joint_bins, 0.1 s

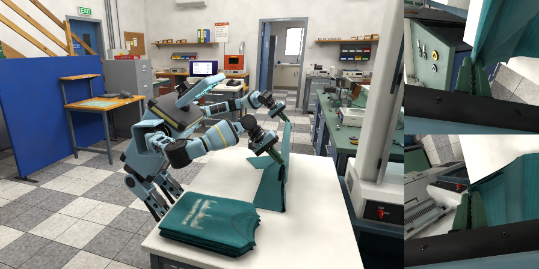R joints 130 46 -77 87 -116 74 -49, 714 -299 246, 72 -1 -70, -70 -1 -72, 4. L joints 130 50 -77 87 65 -72 -51, 708 331 249, 72 1 -69, -69 0 -72, 4. Torso joints 320. Base. Camera 756 -1327 696, -34 89 -32, 94 35 -1

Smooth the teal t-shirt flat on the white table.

126 131 128 134 127 128 131 0 127 130 128 133 128 128 130 0 128 128 128 128
